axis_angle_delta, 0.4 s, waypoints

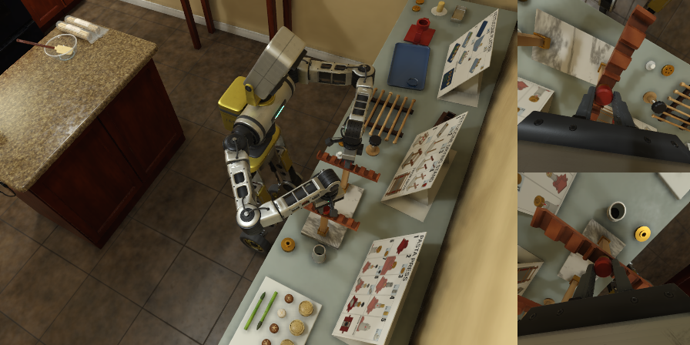R 420 -225 250, 0 0 -100, -63 -77 0, 31. L 412 6 251, 0 0 -100, -22 98 0, 31. Base. Camera 633 -856 1572, -33 42 -84, 87 49 -10

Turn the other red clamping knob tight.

right position: 0.1 0.0 0.0; rotation: 0.01 0.00 -1.00 44.3; gripper: 1.9
left position: 0.0 0.0 0.0; rotation: 0.01 -0.01 -1.00 48.0; gripper: 1.9
base: 0.0 0.0 0.0
